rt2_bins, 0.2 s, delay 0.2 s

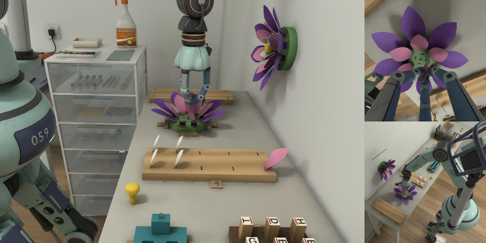R 423 168 89, 1 1 -100, 62 -79 0, 1, tips 0 -10 146, 7 4 146, -6 3 146. Base. Camera 481 -534 365, -10 89 -44, 99 13 3

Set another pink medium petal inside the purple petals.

0 130 125 126 128 128 128 255 128 128 128 128 128 128 128 128 128 128 128 128
